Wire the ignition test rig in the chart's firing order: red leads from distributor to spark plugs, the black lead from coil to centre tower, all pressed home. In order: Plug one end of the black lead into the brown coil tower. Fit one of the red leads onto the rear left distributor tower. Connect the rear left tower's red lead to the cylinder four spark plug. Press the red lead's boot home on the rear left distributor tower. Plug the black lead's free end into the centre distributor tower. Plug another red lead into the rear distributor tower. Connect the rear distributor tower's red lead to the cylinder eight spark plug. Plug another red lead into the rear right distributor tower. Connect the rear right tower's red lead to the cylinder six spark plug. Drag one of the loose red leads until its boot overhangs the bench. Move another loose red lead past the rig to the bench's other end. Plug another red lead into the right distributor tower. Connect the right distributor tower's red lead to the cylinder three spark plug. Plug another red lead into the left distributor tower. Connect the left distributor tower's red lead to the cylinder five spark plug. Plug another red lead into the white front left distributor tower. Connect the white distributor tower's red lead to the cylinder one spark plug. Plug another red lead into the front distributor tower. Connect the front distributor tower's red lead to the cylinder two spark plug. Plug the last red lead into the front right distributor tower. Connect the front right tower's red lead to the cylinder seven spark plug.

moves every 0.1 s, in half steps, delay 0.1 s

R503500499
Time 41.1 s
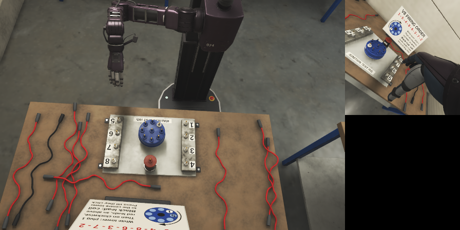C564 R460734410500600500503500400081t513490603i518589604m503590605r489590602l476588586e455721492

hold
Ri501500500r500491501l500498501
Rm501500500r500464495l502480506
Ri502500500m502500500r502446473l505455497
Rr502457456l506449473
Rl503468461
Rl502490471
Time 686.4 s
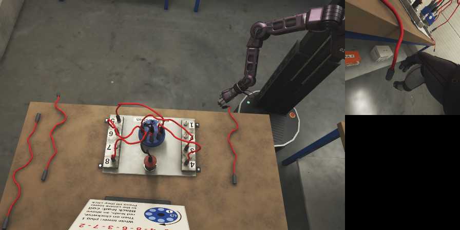C564 R601827431489599502412491453034t512516604i520562605m505563605r492533555l482533550e633741493

R513512482
R506506492
hold
R500502500
hold
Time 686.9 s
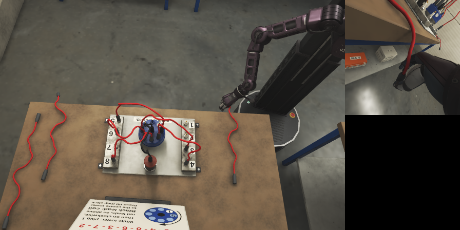C564 R603830427492600500412493453034t512516604i520562605m505563605r492533555l482533550e635745490

hold
hold
R502498501501502492500
R501500503505504485500
R500500504505504480500
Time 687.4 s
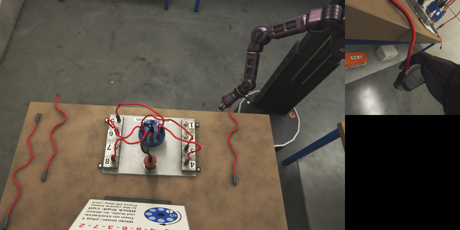C564 R603830427495600501411496454034t512516604i520562605m505563605r492533555l482533550e635744490

R502500505505504480500
hold
hold
hold
Rt501507500i498494500m498494500
Rt502517500i499493501m497492502
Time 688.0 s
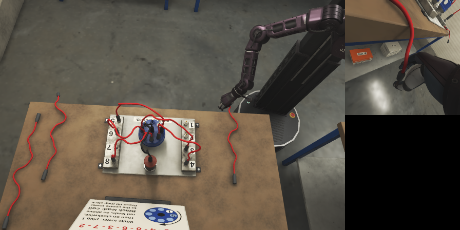C564 R604830428506600504411507456034t512516604i520562605m505563605r492533555l482533550e632741488

Ri499492501m498492502
Rt501510500i499492500m500491500
Rt500506499i499492500m501489498
Rt500509498i499492499m501488497
Rt499514496i500492499m500487496
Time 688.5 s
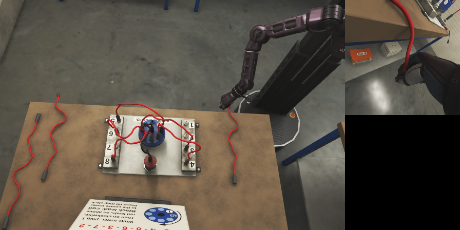C564 R604830428506600504411507456012t514528606i518552606m503553608r492533555l482533550e632741488

Rt499520494i500492499
Rt499523492i499491499
Rt498523491
hold
hold
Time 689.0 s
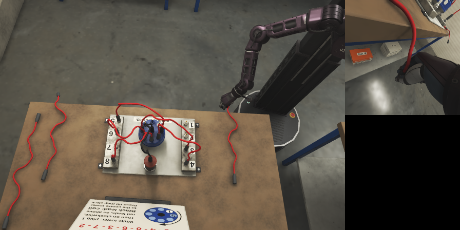C564 R604830428506600504411507456009t514530606i518550607m502552608r492533555l482533550e632741488

Rt496505498
Rt498502499i500496499m501494498
Rt501501500i500501500m500501500
Rt502501499i499505500m499503500
Rt501499500i500506501m499505500
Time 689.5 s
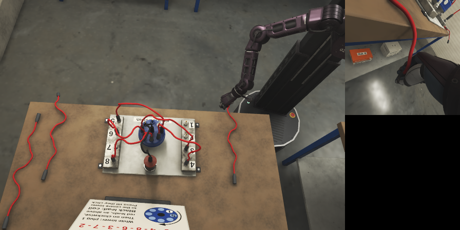C564 R604830428506600504411507456012t512527606i518549607m501553608r492533555l482533550e632741488

Rt501493499i498512499m500509498
Rt500487498i500515498m502512497
Rt500492499i502509498m503505498
Ri503502499m503500499
Rm502497499
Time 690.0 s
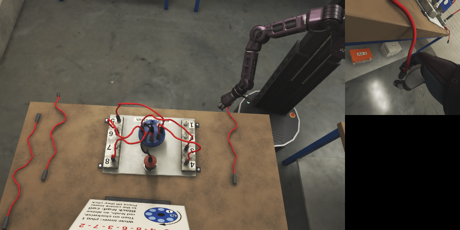C564 R604830428506600504411507456035t513517604i518564606m503564606r492533555l482533550e632741488

Rt500501500i501497500m502497500
hold
hold
hold
hold
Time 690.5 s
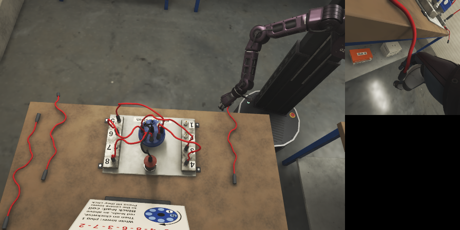C564 R604830428506600504411507456031t513518604i520561606m505561606r492533555l482533550e632741488

hold
R496498498502500496500
R492496499502502495500
R487496499502502495500
R487496499502502495500
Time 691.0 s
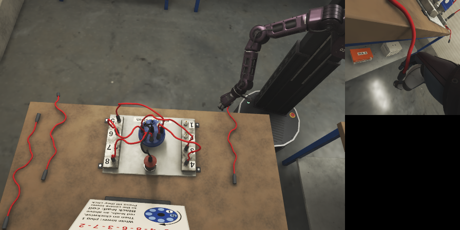C564 R603830428508600504410509456030t513518604i520561606m505560606r492533555l482533550e630740487

hold
hold
hold
Rt500506500i498495500m498494500
Rt501515500i499492501m498491501
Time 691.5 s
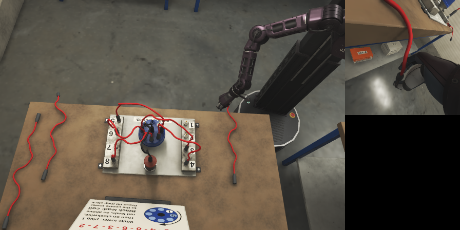C564 R601829428510599505411512457030t513518604i520561606m505560606r492533555l482533550e630740487

Rm498491501
Ri499492500m499490499
Rt500510499i499491499m500488498
Rt500515497i499489498m501487496
Rt500521494i499488497m501487495
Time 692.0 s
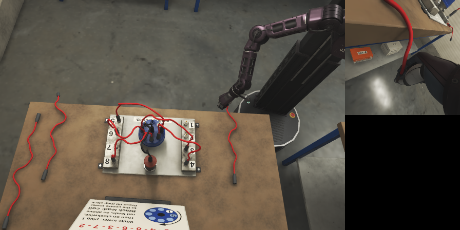C564 R601829428510599505411512457012t514526606i518551607m503551608r492533555l482533550e630740487

Rt499525491i499487496
Rt498524491i499488496
Rt497523491
hold
hold
